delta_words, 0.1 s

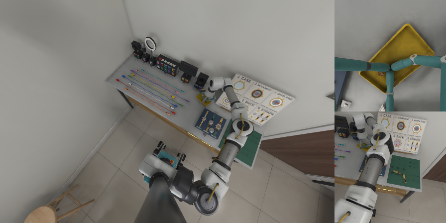R 346 962 476, 0 100 0, 62 0 79, 5, tips 0 -8 166, 8 5 167, -8 4 167. Base. Camera 951, 0 93 36, 100 0 0

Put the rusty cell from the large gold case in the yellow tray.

R down 4 tipaway 0 close 5t500505498i493496496m508496496 B500500500
